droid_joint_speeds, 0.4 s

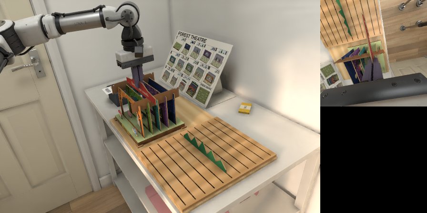R joints -76 103 84 103 -105 -93 62, 692 194 250, 0 -2 -100, -100 -1 0, 2. Torso joints 681. Base. Camera 408 -507 591, 39 77 -50, 86 -50 -9

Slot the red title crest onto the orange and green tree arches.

[-0.31, -0.10, 0.05, -0.14, 0.12, -0.01, 0.46, 1.00, 0.000, 0.000, 0.000, 0.000]
